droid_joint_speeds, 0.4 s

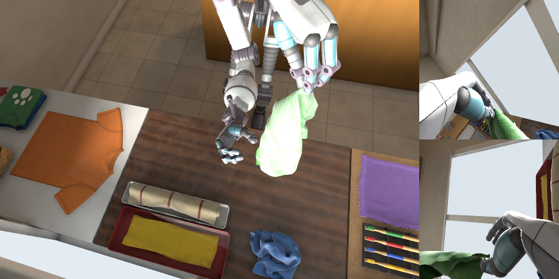R joints 31 -23 -8 103 -60 14 155, 749 84 1059, 45 65 61, 83 -56 -1, 46, tips 21 25 153, 30 91 154, 6 91 154. L joints 153 33 -94 99 58 -115 92, 766 181 1421, 30 30 -91, -64 -65 -42, 0, tips 20 -50 154, 25 -68 156, 5 -61 154. Torso joints 435. Base. Camera 1101 118 1812, -42 -17 -89, -26 96 -7

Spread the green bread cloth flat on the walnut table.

[0.09, 0.02, -0.08, -0.05, 0.19, -0.12, -0.19, 0.62, 0.000, 0.000, 0.000, 0.000, 0.000, 0.000, 0.000, 0.000, 0.000, 0.00, 0.00, 0.00, 0.00, 0.00, 0.00, 0.00, 1.00, 0.000, 0.000, 0.000, 0.000, 0.000, 0.000, 0.000, 0.000, 0.000, 0.000, 0.000, 0.000, 0.000]
